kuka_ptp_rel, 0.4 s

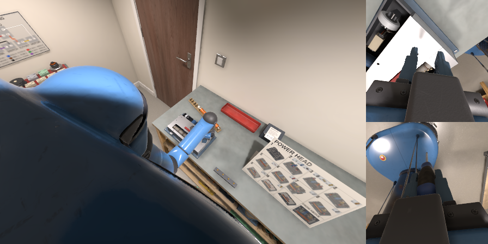R joints 4 -42 108 0 -66 1, 139 -220 798, 0 0 -100, -9 -100 0, 30. L joints 1 5 99 0 -104 -57, 467 223 939, 0 -1 -100, -82 -57 1, 34. Torso joints 814. Base. Head 44 56. Camera 81 49 1728, 40 39 -83, 69 -72 0

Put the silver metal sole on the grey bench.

R: PTP_REL {A1 0.15, A2 -0.01, A3 0.00, A4 0.01, A5 0.02, A6 -0.15}
R: GRIP(0.1)
L: PTP_REL {A1 12.89, A2 1.72, A3 -2.29, A4 -0.16, A5 0.70, A6 -37.27}
